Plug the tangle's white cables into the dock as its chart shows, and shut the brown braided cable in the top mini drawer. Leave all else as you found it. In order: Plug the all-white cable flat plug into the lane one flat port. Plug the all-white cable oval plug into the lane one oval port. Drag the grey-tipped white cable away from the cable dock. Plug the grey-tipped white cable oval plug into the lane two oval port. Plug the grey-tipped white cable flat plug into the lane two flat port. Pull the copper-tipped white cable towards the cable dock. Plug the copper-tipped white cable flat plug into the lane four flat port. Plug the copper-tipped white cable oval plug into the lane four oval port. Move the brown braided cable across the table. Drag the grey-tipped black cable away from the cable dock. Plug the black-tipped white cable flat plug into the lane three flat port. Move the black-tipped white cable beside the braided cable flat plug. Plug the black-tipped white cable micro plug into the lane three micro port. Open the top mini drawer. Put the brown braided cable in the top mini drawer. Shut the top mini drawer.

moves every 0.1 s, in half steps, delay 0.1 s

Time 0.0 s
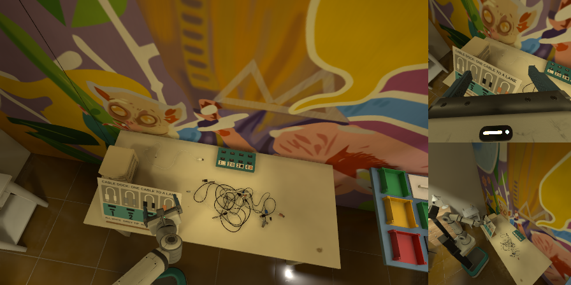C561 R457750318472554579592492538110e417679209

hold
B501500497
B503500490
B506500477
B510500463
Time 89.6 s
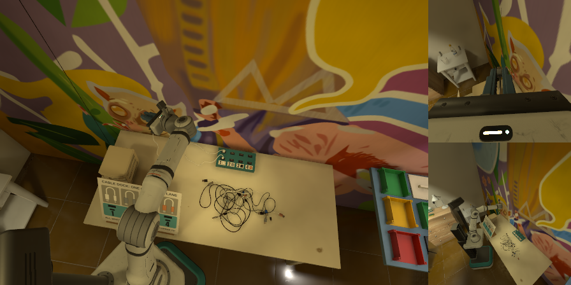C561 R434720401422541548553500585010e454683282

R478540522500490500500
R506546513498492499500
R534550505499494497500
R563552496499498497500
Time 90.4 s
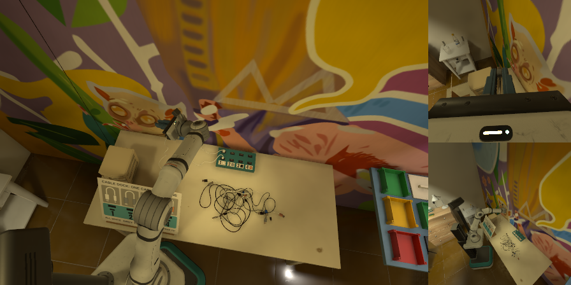C561 R450740402420543542546500589010e462689294

hold
hold
hold
hold
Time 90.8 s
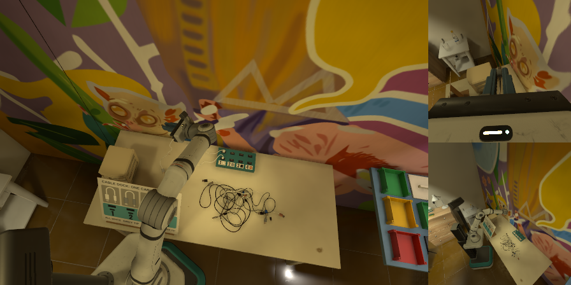C561 R455742402420544541546500589010e465691296

hold
hold
hold
R547514492
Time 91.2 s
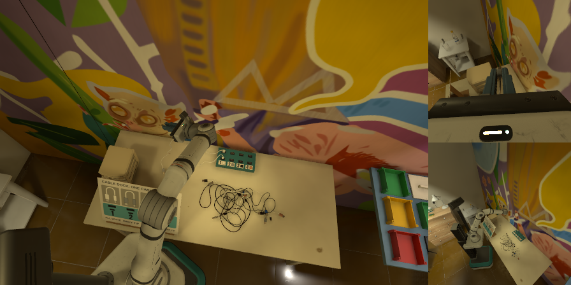C561 R455742402420544541546500589010e465691296

R593528487498500499500
R613534485499500497500
R606534485499498496500
R596538484503496492500
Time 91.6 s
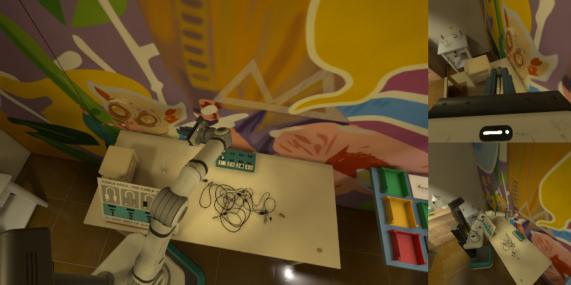C561 R474747399421545541546500589010e472694298

R591548486504492489500
R579556491506488483500
R568564493510484478500
R557572494511478472500
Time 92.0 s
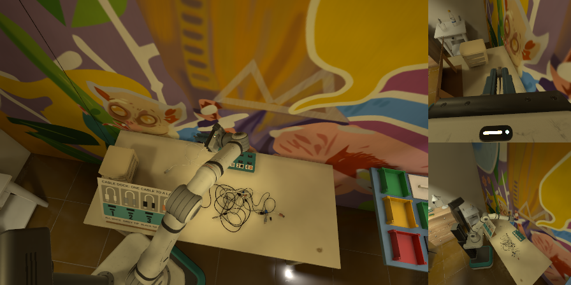C561 R493758397423552537539492592010e483701303

R547580497515474467500
R536588499518470460500
R527596501522466454500
R522598503522464453500
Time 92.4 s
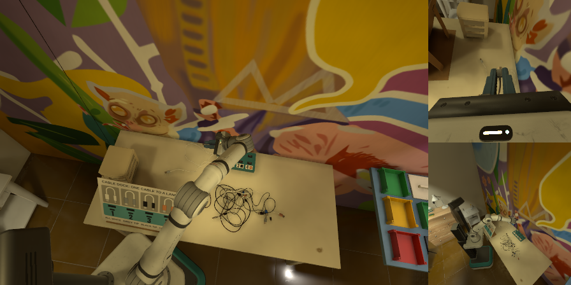C561 R503777396432567530515473595010e489708308

R521600505522464453500
R525598506522462453500
R530596506523462451500
R537600510524460447500
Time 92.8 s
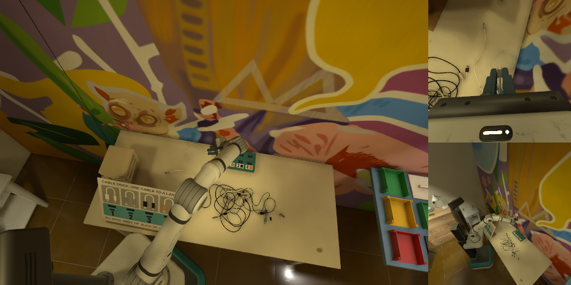C561 R508799398450583526476458587010e488712312

R546600515527458444500
R558596522528456442500
R569590527528454442500
R578582532528454442500
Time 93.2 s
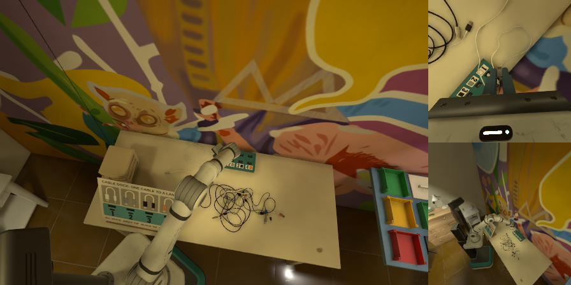C561 R519820402477592532433461564010e488716316

R583574534527458444500
R582564534526462448500
R574558531524464453500
R558548523518472464500
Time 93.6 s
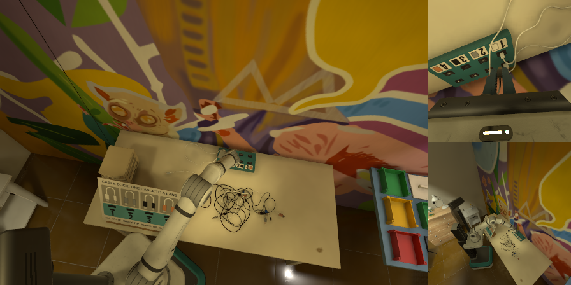C561 R536836409501588547406484532010e493725321

R543540516513482475500
R528534511508488484500
R516532508506492489500
R508524503
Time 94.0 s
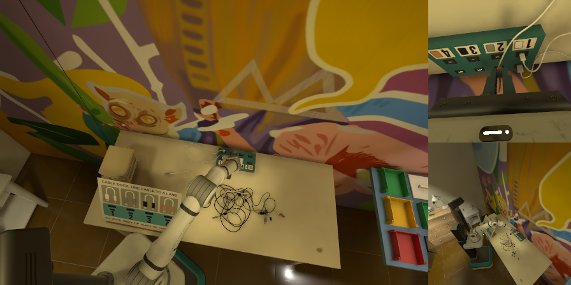C561 R544845413509583555402499517010e497733324

R502516501
R500506500
R498502499
hold
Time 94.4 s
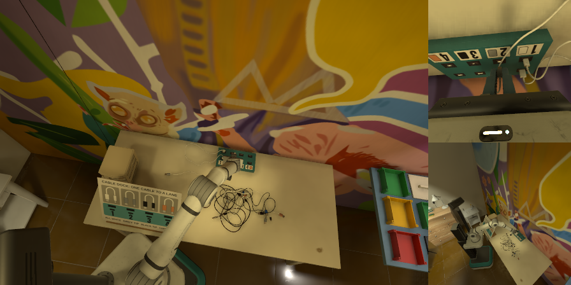C561 R545848413510583556401500517010e499736325

hold
hold
hold
hold
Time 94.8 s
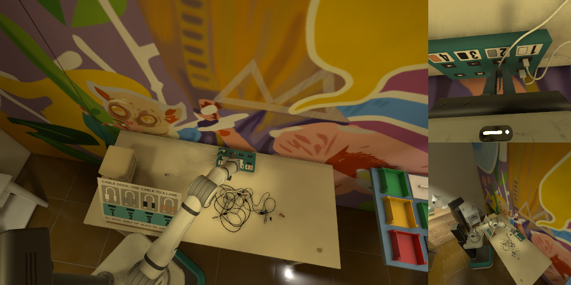C561 R545848413510583556401500517010e498736325

hold
hold
R507500498
R514500496
R525500496
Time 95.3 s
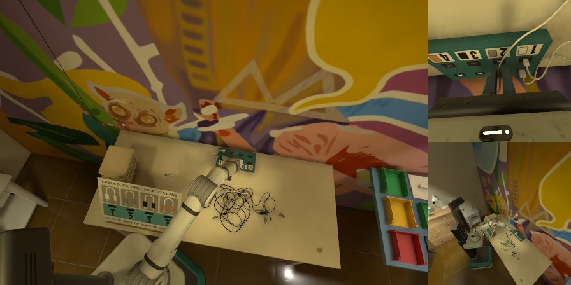C561 R545848413510583556401500517010e499736325

R531500496499500497500
R532506494
R527510494
R514512496
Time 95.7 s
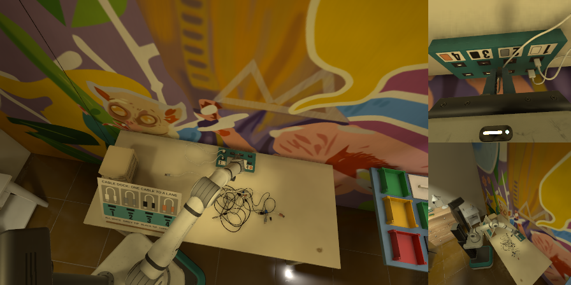C561 R551849412510583555401501517010e502739324

R498510499
R482506503498502499500
R475502504
R473500506500500500500
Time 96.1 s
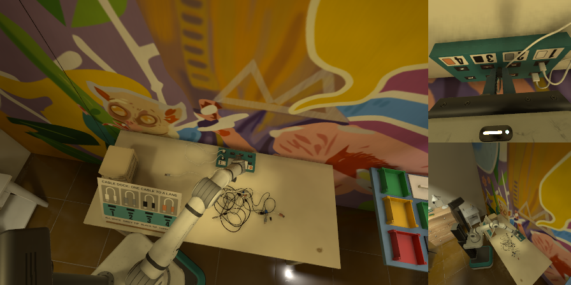C561 R552851411510583555401501517010e502740324

R472500503
R472500503
R473498504
R477498505
